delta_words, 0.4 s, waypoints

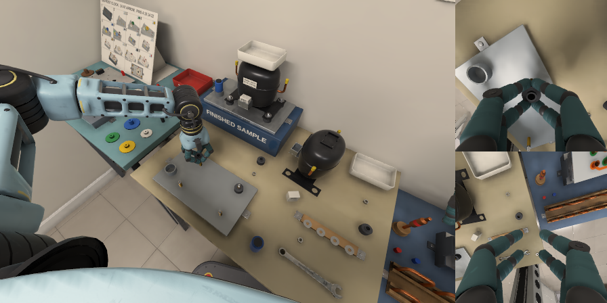R 437 345 95, -1 100 0, 63 1 -78, 24, tips 19 -20 131, 19 20 131, -19 20 131, -19 -20 131. L -99 510 358, 0 100 0, 91 0 42, 0, tips 19 8 130, 19 -7 130, -19 -8 130, -19 8 130. Base. Camera 1379, 0 80 59, 100 0 0

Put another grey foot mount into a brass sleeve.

R right 0 close 1t500500500i500501500m500500500r500500500 L right 1 down 14 tipaway 0t500497498i500505498m500505498r500494498 B500500500
